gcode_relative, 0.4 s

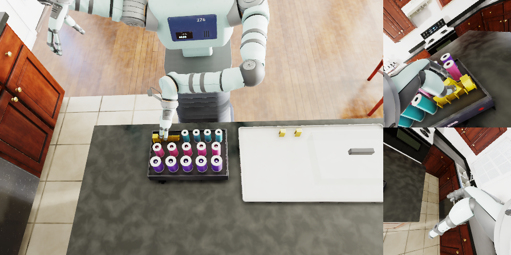R 327 -358 466, 0 0 -100, 83 -56 0, 81, tips 13 -10 103, 18 89 104, 3 90 105. L 467 -131 98, 19 -25 -95, -98 -7 -18, 13, tips 13 -26 104, 18 -51 105, 3 -52 105. Base. Camera 952 82 1046, -47 -9 -88, -2 100 -10

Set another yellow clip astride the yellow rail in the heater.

T1 G91 G1 X0.0 Y-0.4 Z-0.1
T2 G91 G1 X0.5 Y-8.5 Z-14.8 A12.3 B0.2 C0.0 S0.1
